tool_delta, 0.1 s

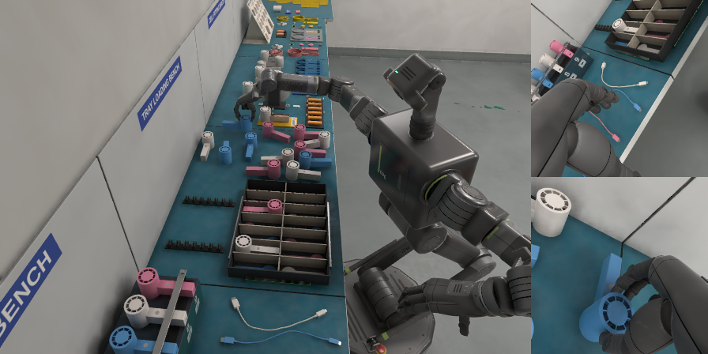R -90 869 1466, 0 100 0, -93 0 36, 43, tips 15 17 124, 24 74 125, 6 74 125, -10 40 62, -21 39 56. L 347 705 406, 0 100 0, 82 0 -57, 96, tips 15 12 123, 21 -106 124, 4 -106 125, -13 -107 122, -28 -104 102. Base. Camera 1736, 0 64 77, 100 0 0

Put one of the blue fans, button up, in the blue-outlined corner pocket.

R518491456500500500485t502527493i498486497m500485496r500500497l501500499 L500500500 B500500500
